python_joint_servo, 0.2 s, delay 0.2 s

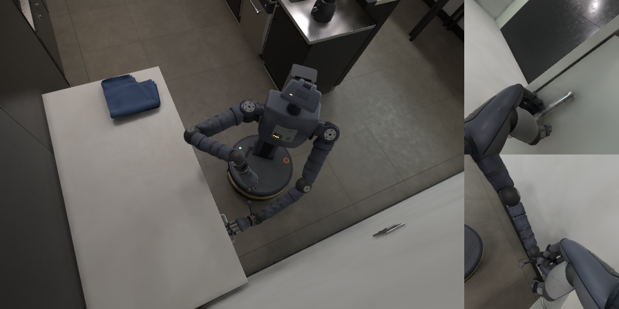R joints 82 50 -57 118 99 -85 -1, 431 -134 923, -4 -10 -99, 35 93 -10, 33, tips 14 23 124, 21 71 125, 4 71 125, -13 72 122, -28 74 109. L joints 48 -1 -75 42 36 38 13, 649 -172 690, 56 -74 -37, -22 29 -93, 23, tips 15 -27 124, 21 -63 124, 4 -66 124, -13 -72 121, -27 -69 109. Torso joints 509. Base. Camera 936 -247 2252, -43 0 -90, -23 97 11
right.servo_j([1.428, 0.878, -0.992, 2.057, 1.728, -1.483, -0.018])
right.gripper.move(0.033)
right.move_thumb(0.014, 0.023, 0.124)
right.move_index(0.021, 0.071, 0.125)
right.move_middle(0.004, 0.071, 0.125)
right.move_ring(-0.013, 0.072, 0.122)
right.move_little(-0.028, 0.074, 0.109)
left.servo_j([0.830, -0.015, -1.303, 0.731, 0.634, 0.656, 0.225])
left.gripper.move(0.023)
left.move_thumb(0.015, -0.027, 0.124)
left.move_index(0.021, -0.063, 0.124)
left.move_middle(0.004, -0.066, 0.124)
left.move_ring(-0.013, -0.072, 0.121)
left.move_little(-0.027, -0.069, 0.109)
torso.move(0.509)
base.move(0.000, 0.000, 0.000)

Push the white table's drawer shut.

right.servo_j([1.425, 0.882, -0.991, 2.056, 1.729, -1.481, -0.022])
right.move_thumb(0.015, 0.022, 0.124)
right.move_index(0.021, 0.070, 0.125)
right.move_little(-0.028, 0.073, 0.109)
left.servo_j([0.837, -0.030, -1.307, 0.710, 0.632, 0.654, 0.230])
left.gripper.move(0.048)
left.move_thumb(0.015, -0.022, 0.124)
left.move_index(0.021, -0.088, 0.125)
left.move_middle(0.004, -0.086, 0.127)
left.move_ring(-0.013, -0.076, 0.122)
left.move_little(-0.027, -0.075, 0.109)
base.move(0.000, 0.000, -0.001)
